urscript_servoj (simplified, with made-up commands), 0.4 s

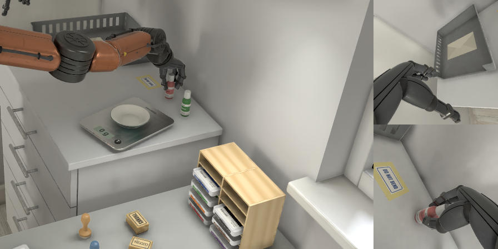R joints 54 90 80 47 -117 43 19, 650 -480 44, 4 -3 -100, 95 -30 5, 18, tips 13 23 104, 17 54 105, 3 54 105, -10 48 102. L joints -60 58 -48 106 35 5 -3, 523 -27 204, 0 0 -100, -100 0 0, 81, tips 13 10 103, 18 -89 104, 3 -89 105, -11 -90 102. Torso joints 241. Camera -822 -1105 973, 78 29 -55, 42 -90 12
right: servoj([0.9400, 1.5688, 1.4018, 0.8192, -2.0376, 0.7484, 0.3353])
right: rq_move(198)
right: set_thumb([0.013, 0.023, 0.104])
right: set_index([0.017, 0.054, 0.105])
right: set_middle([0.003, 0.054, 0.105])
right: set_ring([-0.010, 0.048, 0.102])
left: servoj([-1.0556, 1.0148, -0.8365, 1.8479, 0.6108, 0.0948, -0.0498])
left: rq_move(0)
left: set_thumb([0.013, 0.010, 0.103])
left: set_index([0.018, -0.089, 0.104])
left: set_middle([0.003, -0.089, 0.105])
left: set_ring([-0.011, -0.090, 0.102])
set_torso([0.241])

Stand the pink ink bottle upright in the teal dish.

right: servoj([0.9596, 1.5573, 1.4555, 0.8741, -2.0754, 0.8045, 0.3475])
right: rq_move(244)
right: set_thumb([0.014, 0.034, 0.101])
right: set_index([0.017, 0.046, 0.104])
right: set_middle([0.003, 0.051, 0.104])
right: set_ring([-0.010, 0.049, 0.102])
left: servoj([-1.0528, 1.0156, -0.8329, 1.8487, 0.6111, 0.0907, -0.0504])
set_torso([0.242])
